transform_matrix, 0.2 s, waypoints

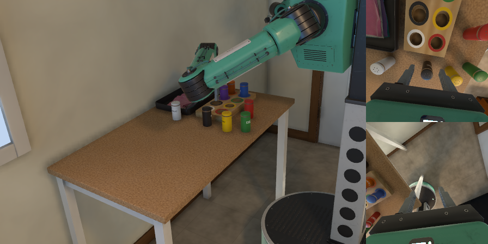R 428 -390 203, 1 0 -100, -34 -94 0, 61. L 496 181 128, 2 0 -100, -100 -1 -2, 66. Base. Camera -401 1534 779, 56 -71 -43, -81 -59 -8
right matrix: 0.942 -0.337 0.006 0.428 -0.337 -0.942 -0.002 -0.390 0.006 0.000 -1.000 0.203; gripper: 0.061
left matrix: 0.009 -1.000 0.018 0.496 -1.000 -0.009 0.001 0.181 -0.001 -0.018 -1.000 0.128; gripper: 0.066
base: 0.000 0.000 0.000

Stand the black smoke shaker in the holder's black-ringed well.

right matrix: 0.942 -0.337 0.005 0.428 -0.336 -0.942 -0.002 -0.390 0.006 0.000 -1.000 0.203
left matrix: 0.009 -1.000 0.016 0.491 -1.000 -0.009 0.003 0.212 -0.003 -0.016 -1.000 0.121
